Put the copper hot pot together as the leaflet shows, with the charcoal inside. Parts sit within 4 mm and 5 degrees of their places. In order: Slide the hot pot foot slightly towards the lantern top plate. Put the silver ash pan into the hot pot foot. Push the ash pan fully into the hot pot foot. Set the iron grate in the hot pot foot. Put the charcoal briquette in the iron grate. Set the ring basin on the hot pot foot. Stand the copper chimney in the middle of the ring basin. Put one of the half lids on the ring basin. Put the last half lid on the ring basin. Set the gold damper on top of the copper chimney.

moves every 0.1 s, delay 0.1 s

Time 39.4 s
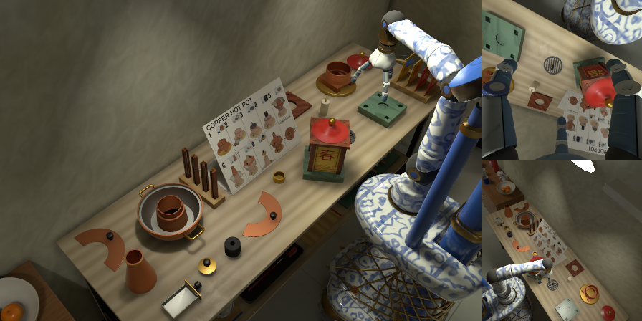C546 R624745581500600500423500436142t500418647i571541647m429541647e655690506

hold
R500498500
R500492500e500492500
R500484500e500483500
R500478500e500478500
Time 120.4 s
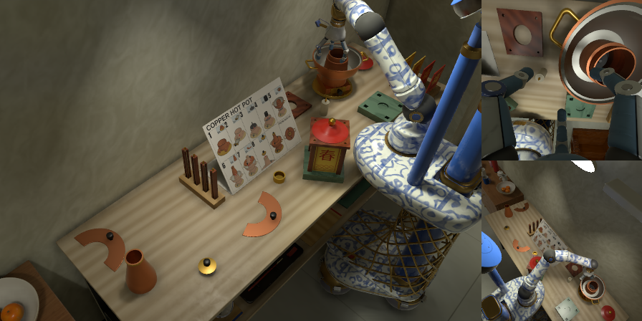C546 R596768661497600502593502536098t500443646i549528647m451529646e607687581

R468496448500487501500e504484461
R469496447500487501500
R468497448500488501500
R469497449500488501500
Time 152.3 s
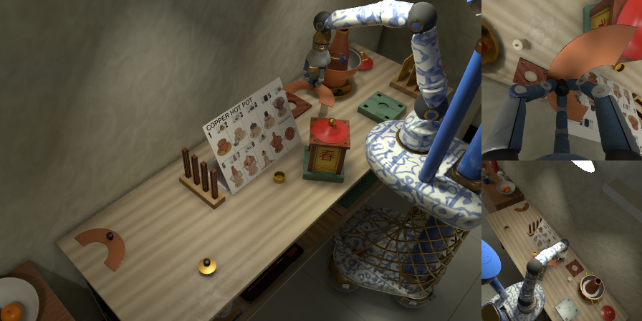C546 R574760605500600498430499428016t500483645i515509646m488507646e638670565

R526517528500488500500
R518511518501492500500
R508505509501496500500
hold
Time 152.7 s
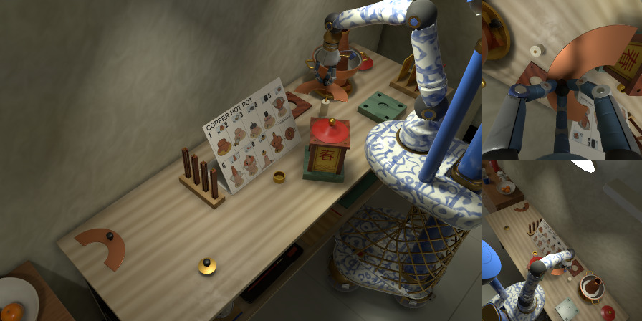C546 R585768618500600498445498417016t500483645i515509646m488507646e640670570

R500499500
hold
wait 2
B500497500
B502486501
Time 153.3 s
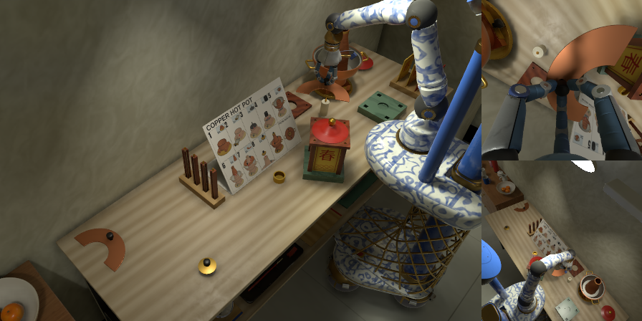C546 R586768618500600498446499416016t500483645i515509646m488507646e640670570

B504472501
B506459502
B507449502
B508446502
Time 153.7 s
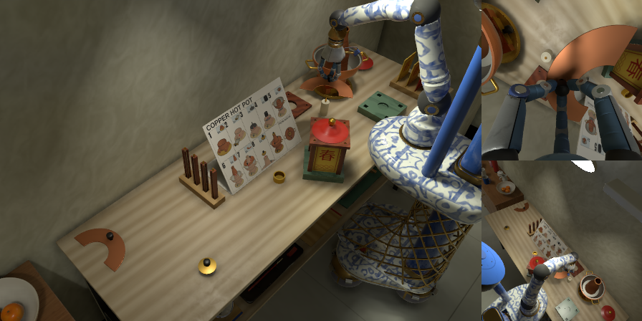C546 R592768626500600498446499416016t500483645i515509646m488507646e646670578

B508446502
B508451502
B506460502
B504473501
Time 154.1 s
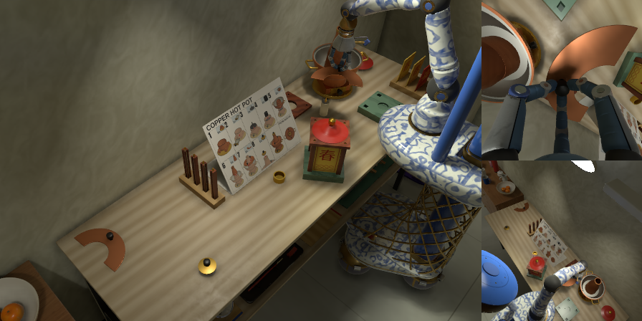C546 R605768644500600498447499416016t500483645i515509646m488507646e660670596

B502487501
hold
hold
Rm533484474
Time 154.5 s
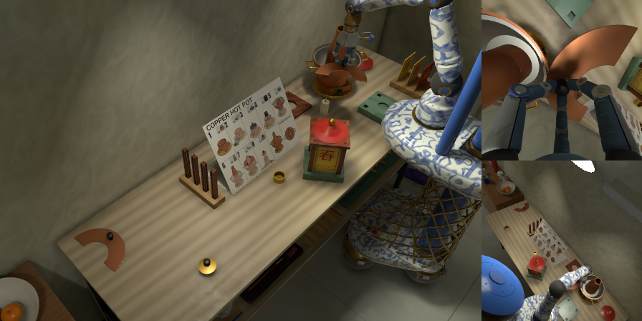C546 R609768650500600498447498415016t500483645i515509646m488507646e664670602

hold
hold
hold
R500491506500498500500
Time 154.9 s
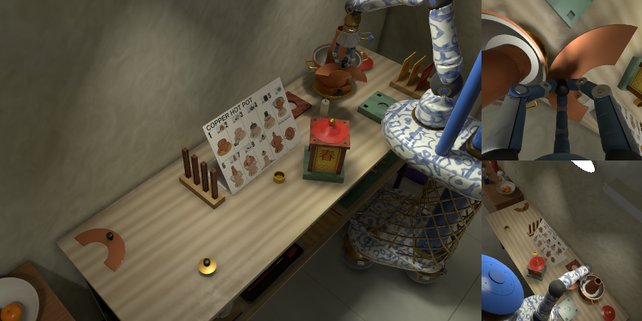C546 R609768650500600498447499415016t500483645i515509646m488507646e664670602

R500481512500496500500
R499469521499494500500
R498459528499492500500
R498453534499491500500
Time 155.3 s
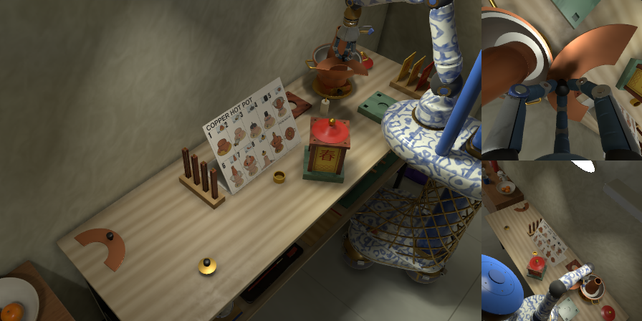C546 R609761654500600498451498413016t500483645i515509646m488507646e664670603

R498451537499490500500
R499458544499489500500
R500470552499488500500
R500484559499488500500
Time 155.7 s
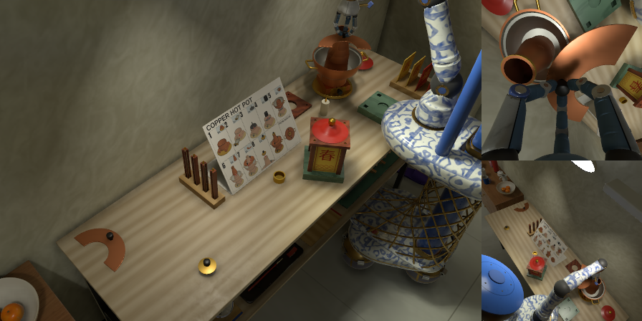C546 R608742670501600497464497407016t500483645i515509646m488507646e661674611

R501497562499488501500
R501514559499489501500
R500529552499489501500
R496544540499490500500
